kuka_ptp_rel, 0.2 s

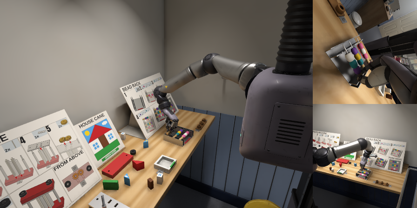R joints 104 49 37 71 138 82 6, 444 -298 50, 15 23 -96, -98 18 -10, 0, tips 13 31 104, 14 49 105, 6 38 53, -8 36 47. Torso joints 792. Base. Camera 148 480 522, 40 -84 -36, -91 -42 -2

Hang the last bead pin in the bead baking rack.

PTP_REL {A1 -1.19, A2 -0.49, A3 0.16, A4 -0.69, A5 0.22, A6 -0.65, A7 -0.39}
